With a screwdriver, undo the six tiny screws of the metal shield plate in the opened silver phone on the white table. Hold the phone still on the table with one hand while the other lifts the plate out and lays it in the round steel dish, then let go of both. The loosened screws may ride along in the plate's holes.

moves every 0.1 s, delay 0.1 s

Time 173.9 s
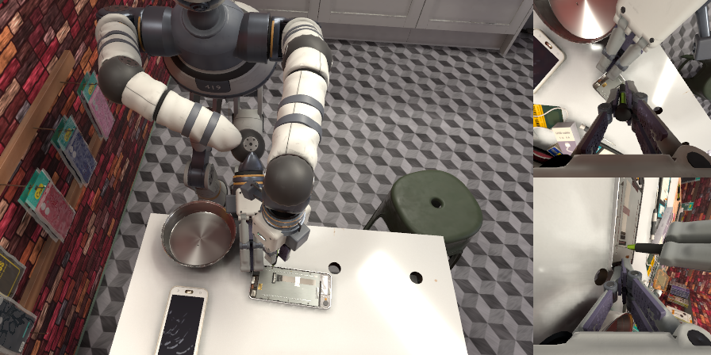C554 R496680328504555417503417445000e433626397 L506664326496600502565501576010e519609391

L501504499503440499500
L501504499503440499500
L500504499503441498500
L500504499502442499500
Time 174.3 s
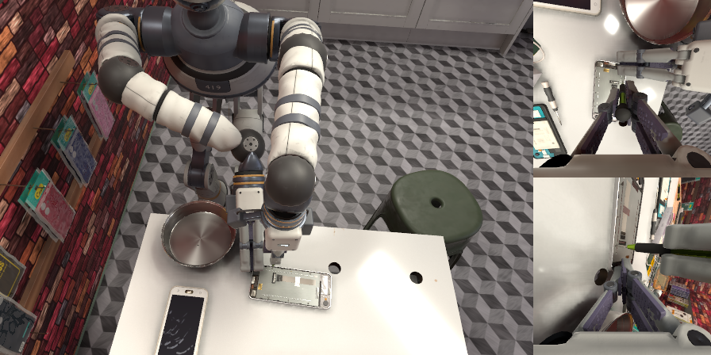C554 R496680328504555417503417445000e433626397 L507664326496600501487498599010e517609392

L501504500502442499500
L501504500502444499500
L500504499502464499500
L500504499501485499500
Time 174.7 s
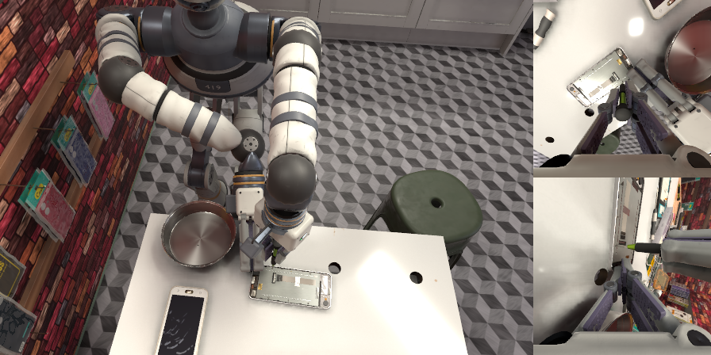C554 R496680328504555417503417445000e433626397 L507664326495600501422496562010e515608393

hold
hold
hold
L500502499
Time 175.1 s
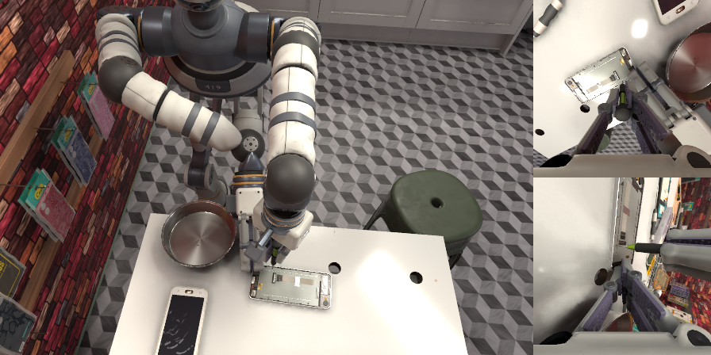C554 R496680328504555417503417445000e433626397 L507664326496600501418496558010e514608392

L500500499
L500498499
L500497500
L500498500
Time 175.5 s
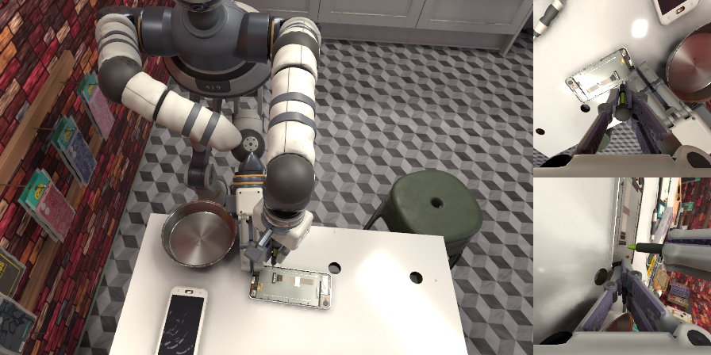C554 R496680328504555417503417445000e433626397 L507663326496600501418496557010e514608392

hold
hold
L499496499500502500500
L498491499499506500500
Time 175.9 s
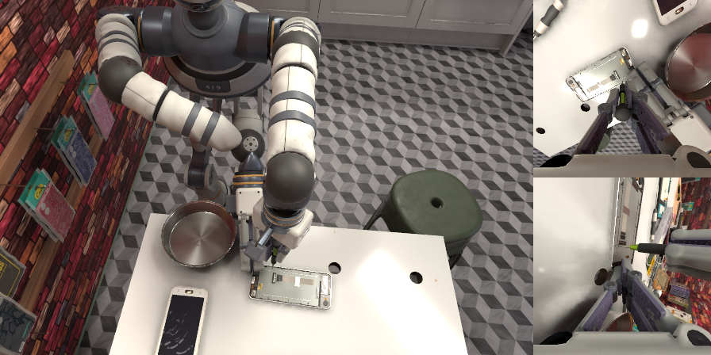C554 R496680328504555417503417445000e433626397 L507663326496600501418496557010e514608392

L495485499497511499500
L493481498496514498500
L492484499497514498500
L492488499497512499500
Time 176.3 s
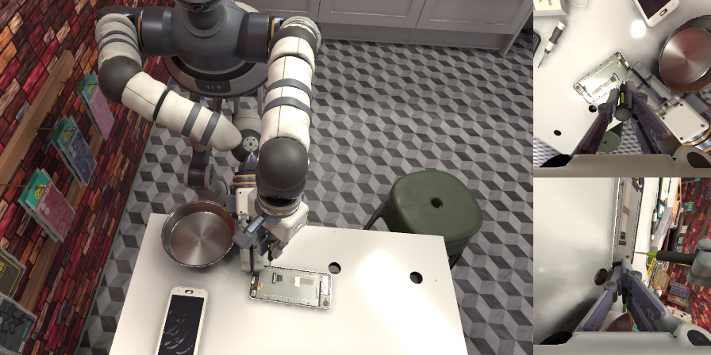C554 R496680328504555417503417445000e433626397 L505656325498600497428500570010e513606394

L492491500497510499500
L490492501497510499500
L481492504498514499500e495492507
L470494509498518499500
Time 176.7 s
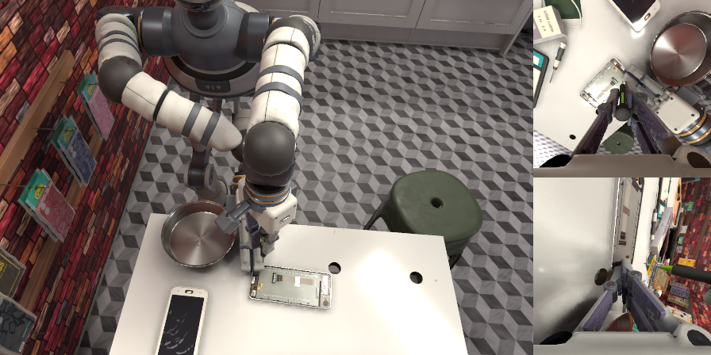C554 R496680328504555417503417445000e433626397 L499652326499600493443505582010e511603396

L459496516499520499500
L452500521500520500500
L451505521502519500500
L454511519504518500500
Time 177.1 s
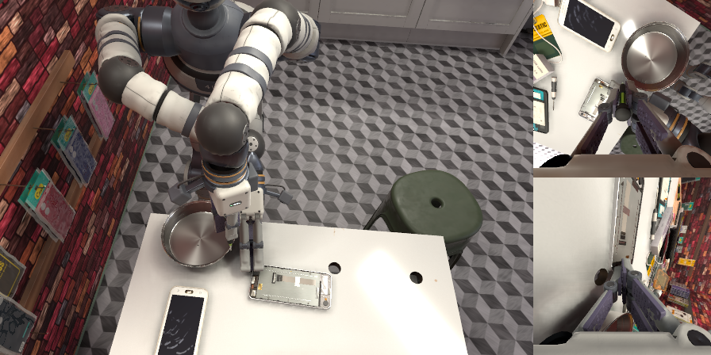C554 R496680328504555417503417445000e433626397 L483651333498600492465507593010e505598401

L460517515505517499500
L468520511504515498500e488515493
L478518507503510499500e494513492
L487512503502506500500e497510493
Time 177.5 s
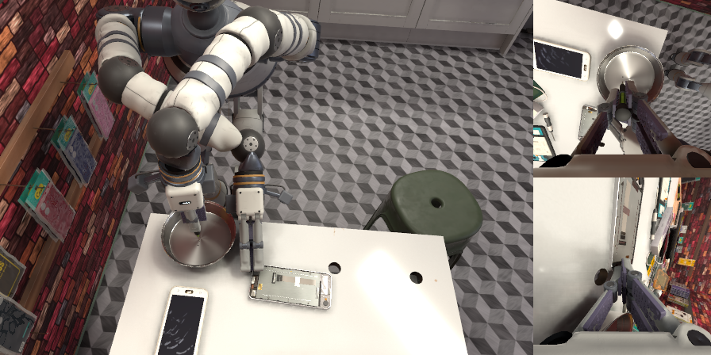C554 R496680328504555417503417445000e433626397 L468658339500600498487502599010e497602401

R500503500 L494506501502503500500
hold
L500501500
hold
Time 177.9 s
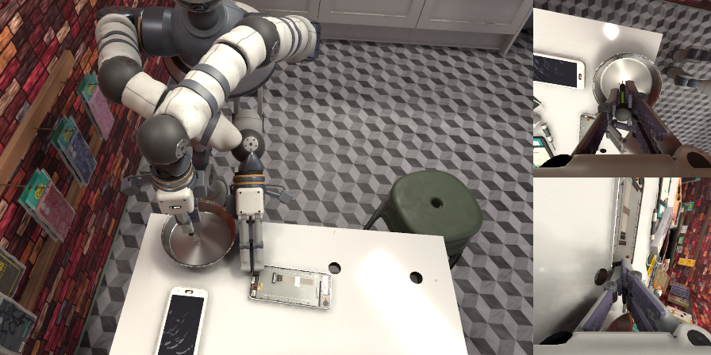C554 R496680328504556417503417445000e433626397 L466660339500600500491500600010e496605399

R500504500
L500501499
L500502499
L500504499
L500504499
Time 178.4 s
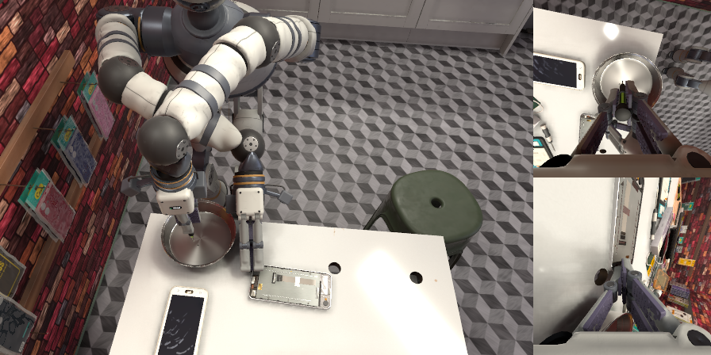C554 R496680328504555417503417445000e433626397 L465661339500600500491500600010e496605399

L500504500
L500504500e505499500
L500500500e500500500
hold
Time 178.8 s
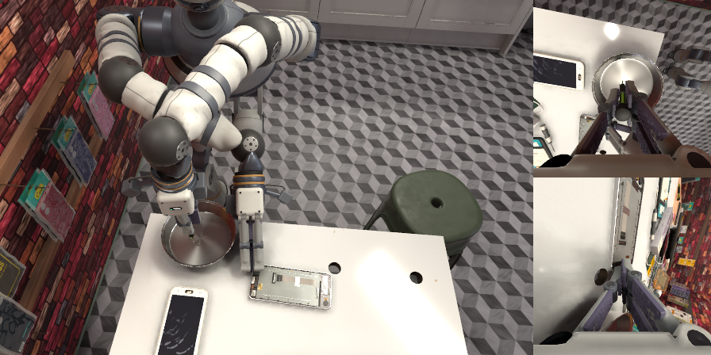C554 R496680328504555417503417445000e433626397 L465662339500600500491500600010e497605399

hold
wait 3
L500501500
L499501500
L497501501
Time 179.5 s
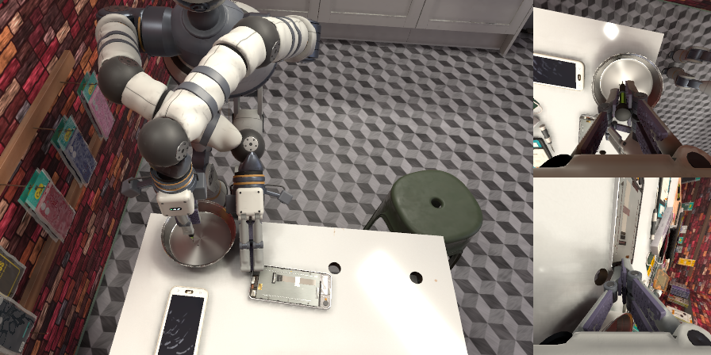C554 R496680328504555417503417445000e433626397 L465662339500600500491500600010e496605399

L496501501e503501499
L496501501
L497500501
R500503500 L497496501
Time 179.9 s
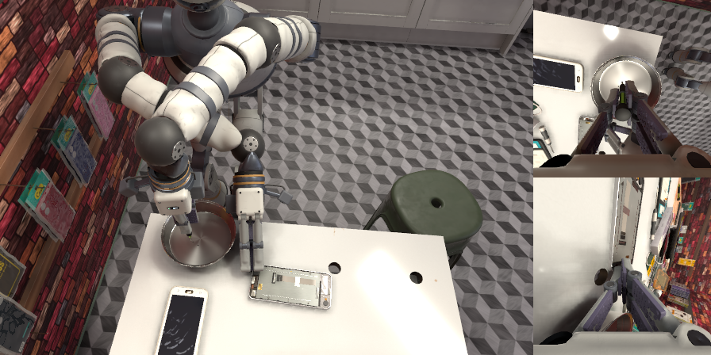C554 R496680328504555417503417445000e433626397 L464662340500600500491500600010e497606399

L498492500
hold
R500504500
L500500500
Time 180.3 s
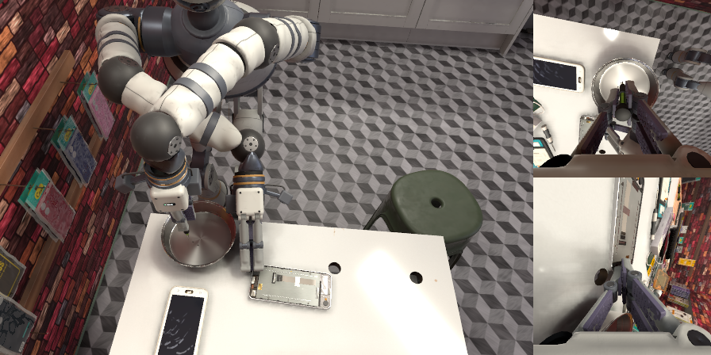C554 R496680328504556417504417445000e433626397 L463660340500600500491500600010e496606399

hold
hold
L504497498499503500500
L508492496498505501500
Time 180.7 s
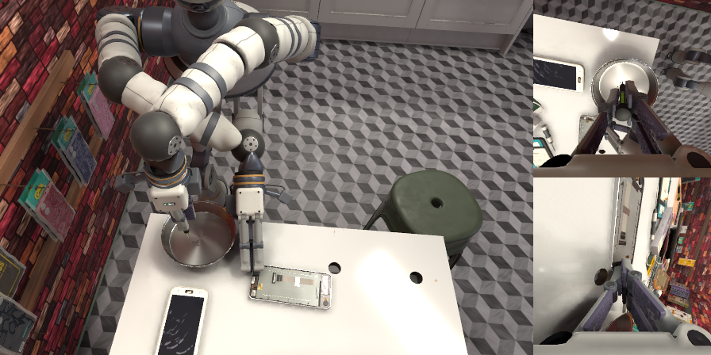C554 R496680328504555417503417445000e433626397 L463660340500600500491500600010e496606399

L516485493496509501500
L523481490495513501500
L532483485495515501500
L538488480496516500500
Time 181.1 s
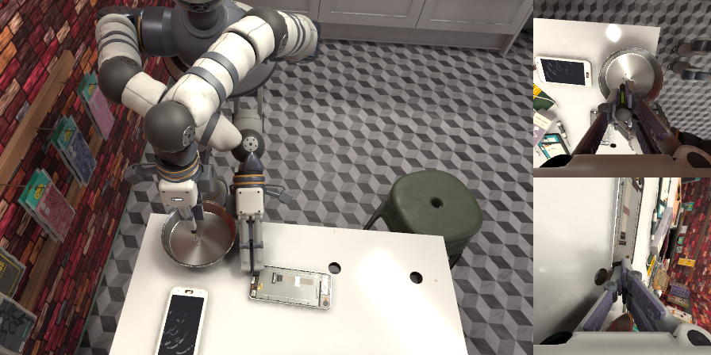C554 R496680328505555417503417445000e433626397 L469654338499600495503505600010e501601400

L543494476496516498500
L545498474495515497500
L545502474495516497500
R500503500 L541504475495516497500
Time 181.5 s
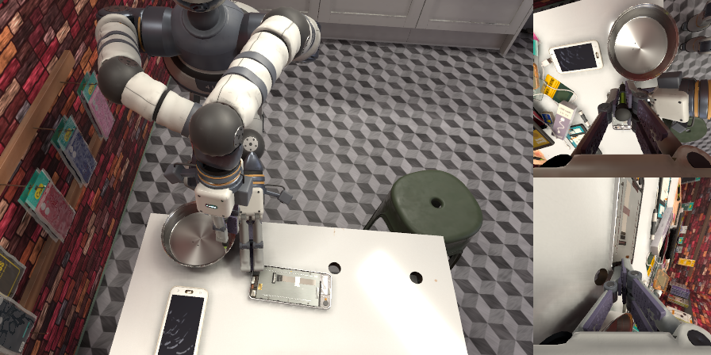C554 R496680328505555417504417445000e433626397 L489651327498599489529511595010e513601397

L532508480496517497500
L524512484497517497500
L516515487498517497500
L512517488498517497500
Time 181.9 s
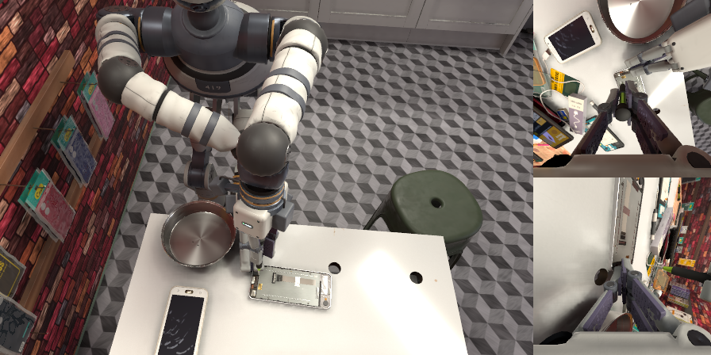C554 R496680328505556417504417445000e433626397 L500654321498599485548514586010e517604394

L507519489499515498500
L504518490500512498500
L502514492501509498500
L500509494500506499500
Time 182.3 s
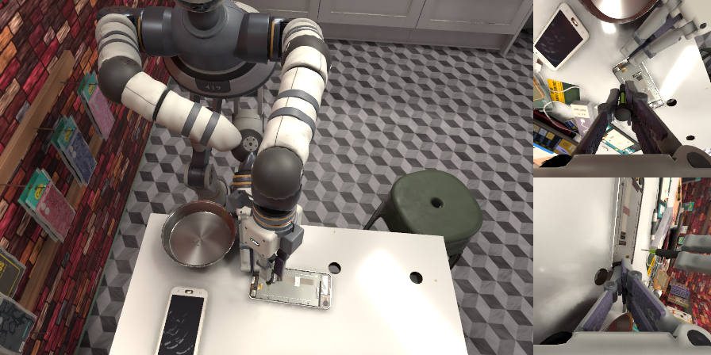C554 R495680328505556417504417444000e433626397 L504662316498599485567512573010e518612390

L500505497500503500500
hold
hold
hold
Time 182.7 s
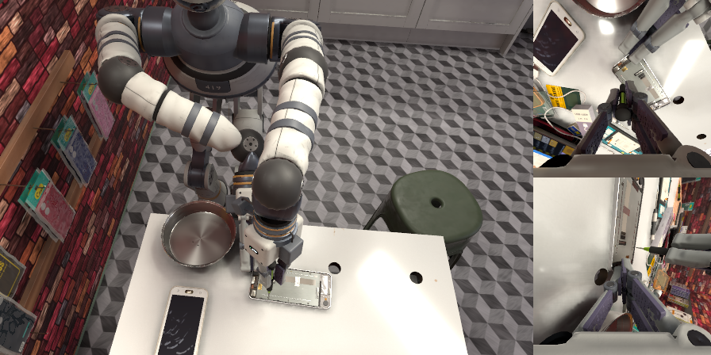C554 R495680328505556417504417444000e433626397 L504663315498599485570512570010e518614389

R500504500 L499501499500521497500
L499502499499543493500
L500503500499553492500
L501501500499554492500
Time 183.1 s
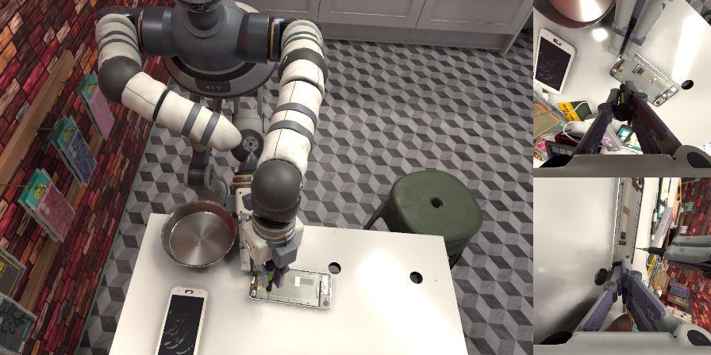C554 R495680328505555417504417445000e433626397 L504664315498599485592507538010e518614389

L500501500499554492500
L500501500499554492500
L500500500499553492500
L501500500499554492500
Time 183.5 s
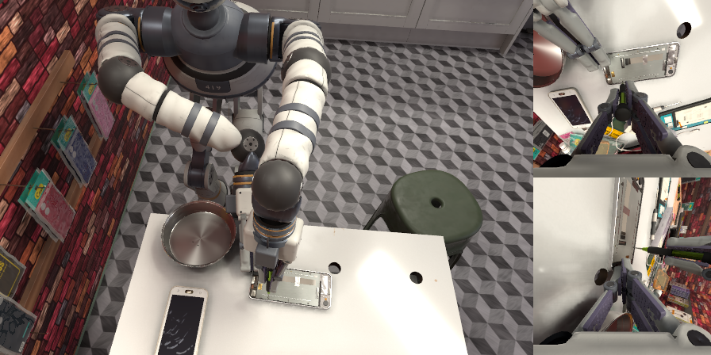C554 R495680328505555417504417445000e433626397 L504664315498599485593497464010e519614389

L501500500499554492500
L501500500499553492500
R500503500 L500501500499553492500
L500501499498554491500e506501499
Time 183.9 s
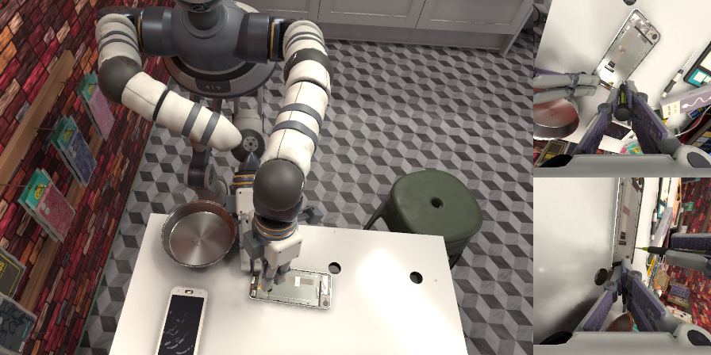C554 R495680328505555417504417445000e433626397 L504664315498599485542488410010e520614389

L500500499498555492500
R500504500 L501500499499554492500
L501500499499553492500
L500501499499553492500
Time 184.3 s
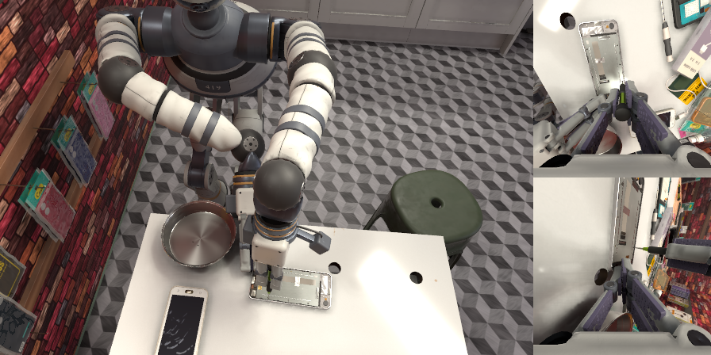C554 R495680328505555417504417445000e433626397 L504664315498599485465485407010e522615389

L500500499499554492500
L500500499499553492500
L501501499499553492500
R500503500 L500502499499550492500
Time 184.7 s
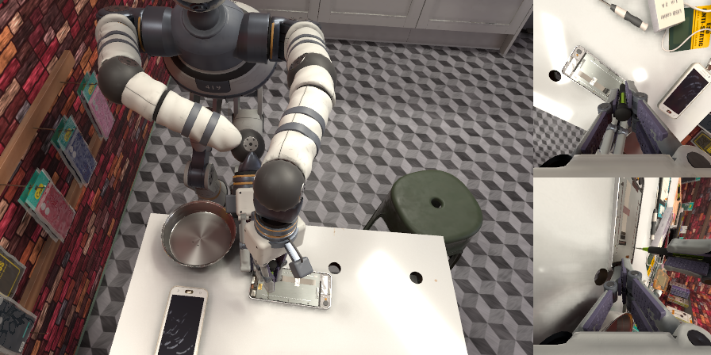C554 R495680328505555417504417445000e433626397 L504664315498599485410492458010e522616388

L500502499499533495500
R500504500 L500502499
L500503500
L500504500500500500500
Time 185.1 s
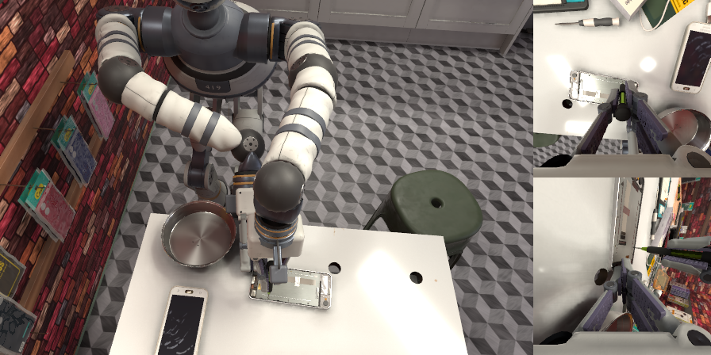C554 R495680328505555417504417445000e433626397 L504665315498599485400497495010e523616388

hold
L500504499
hold
hold
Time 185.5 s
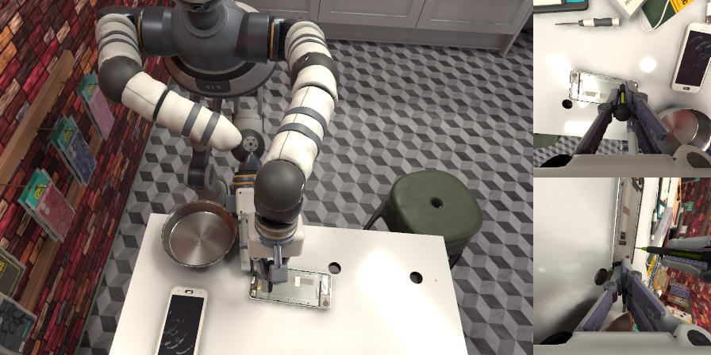C554 R495680328505555417504417445000e433626397 L504665315498599485400497495010e523616388

L500504500501478503500
L500504500501456506500
L500504500502444508500
L500504500502443508500
